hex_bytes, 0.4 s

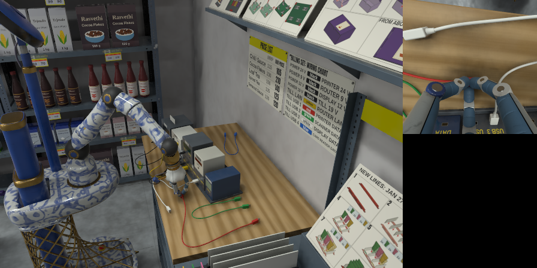R -114 911 1169, 13 99 6, 14 -8 99, 4, tips 0 -9 147, 6 4 146, -13 6 148. Base. Camera 1790, -1 46 89, 100 2 0

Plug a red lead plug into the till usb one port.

7AC82F7F59D2B3181EFCA80080080083F80481C7FB841805800800800
